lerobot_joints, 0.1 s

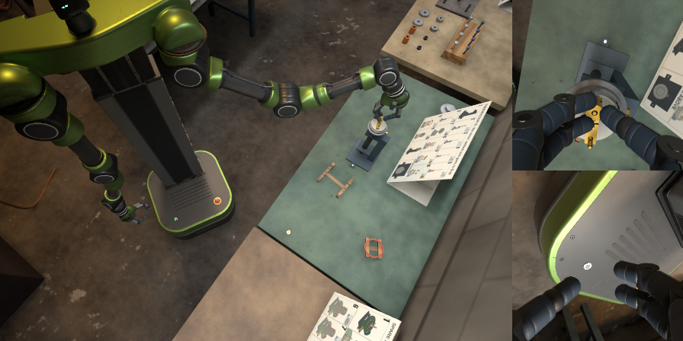R joints 101 -5 30 40 -41 95, 100 -253 403, -4 54 -84, -72 57 40, 29, tips 0 -24 145, 12 23 147, -12 23 146. L joints 67 50 69 15 -82 160, 377 852 1024, 1 0 -100, 72 69 1, 3, tips 0 11 145, 12 -9 146, -12 -10 146. Torso joints 580. Base. Camera 788 142 2042, -37 15 -92, 41 91 -2
{"right_j1.pos": 101.4, "right_j2.pos": -5.2, "right_j3.pos": 30.3, "right_j4.pos": 39.6, "right_j5.pos": -40.6, "right_j6.pos": 95.3, "right_grip.pos": 23, "right_thumb_x.pos": 0.0, "right_thumb_y.pos": -23.8, "right_thumb_z.pos": 144.8, "right_index_x.pos": 11.5, "right_index_y.pos": 22.7, "right_index_z.pos": 146.5, "right_middle_x.pos": -11.5, "right_middle_y.pos": 22.5, "right_middle_z.pos": 146.3, "left_j1.pos": 67.3, "left_j2.pos": 50.4, "left_j3.pos": 69.3, "left_j4.pos": 15.4, "left_j5.pos": -82.1, "left_j6.pos": 159.6, "left_grip.pos": 2, "left_thumb_x.pos": 0.0, "left_thumb_y.pos": 10.6, "left_thumb_z.pos": 144.8, "left_index_x.pos": 11.5, "left_index_y.pos": -9.2, "left_index_z.pos": 146.4, "left_middle_x.pos": -11.5, "left_middle_y.pos": -10.1, "left_middle_z.pos": 146.4, "t1.pos": 579.6, "forward.pos": 0.0, "left.pos": 0.0, "turn_left.pos": 0.0}

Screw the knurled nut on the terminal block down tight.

{"right_j1.pos": 101.4, "right_j2.pos": -5.3, "right_j3.pos": 30.4, "right_j4.pos": 39.6, "right_j5.pos": -40.6, "right_j6.pos": 95.3, "right_grip.pos": 23, "right_thumb_x.pos": 0.0, "right_thumb_y.pos": -23.9, "right_thumb_z.pos": 144.8, "right_index_x.pos": 11.5, "right_index_y.pos": 22.8, "right_index_z.pos": 146.5, "right_middle_x.pos": -11.5, "right_middle_y.pos": 22.6, "right_middle_z.pos": 146.2, "left_j1.pos": 68.8, "left_j2.pos": 51.5, "left_j3.pos": 66.9, "left_j4.pos": 24.9, "left_j5.pos": -85.5, "left_j6.pos": 145.4, "left_grip.pos": 0, "left_thumb_x.pos": 0.0, "left_thumb_y.pos": -1.9, "left_thumb_z.pos": 139.1, "left_index_x.pos": 11.5, "left_index_y.pos": 1.8, "left_index_z.pos": 141.4, "left_middle_x.pos": -11.5, "left_middle_y.pos": 1.0, "left_middle_z.pos": 141.4, "t1.pos": 579.6, "forward.pos": 0.0, "left.pos": 0.2, "turn_left.pos": 0.0}
